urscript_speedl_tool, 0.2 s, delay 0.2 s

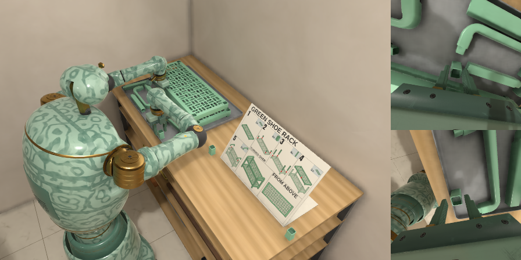R -181 991 1067, 0 100 0, 84 0 54, 40. L -199 995 1356, 0 100 -1, -64 1 77, 30. Base. Camera 1825, -1 68 73, 100 1 0

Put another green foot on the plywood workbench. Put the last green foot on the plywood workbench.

speedl(in_tool([-0.001, -0.004, 0.017, 0.00, 0.00, 0.00]), a=5) # right
rq_move(162) # right
speedl(in_tool([0.001, -0.002, 0.024, 0.00, 0.00, 0.00]), a=5) # left
rq_move(185) # left
set_base([0.000, 0.000, 0.00])
